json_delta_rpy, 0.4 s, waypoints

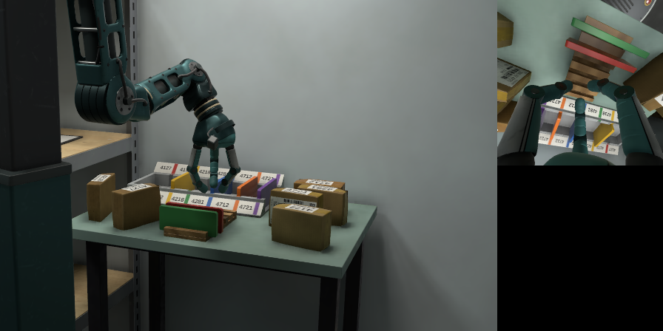R 396 -22 97, 6 4 -100, -13 99 4, 28, tips 0 -22 153, 20 11 152, -20 11 153. Base. Camera -704 -906 455, 79 57 -22, 59 -81 2

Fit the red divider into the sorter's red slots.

{"arm": {"position": {"x": -63.6, "y": 3.5, "z": -2.3}, "rotation": {"roll": -0.7, "pitch": 0.9, "yaw": -20.7}, "thumb": {"thumb_x": 0.0, "thumb_y": -0.4, "thumb_z": 0.0}, "index": {"index_x": 0.5, "index_y": 0.3, "index_z": -0.1}, "middle": {"middle_x": -0.3, "middle_y": 0.0, "middle_z": 0.4}}, "base": {"forward": -0.1, "left": 0.0, "turn_left": 0.0}}
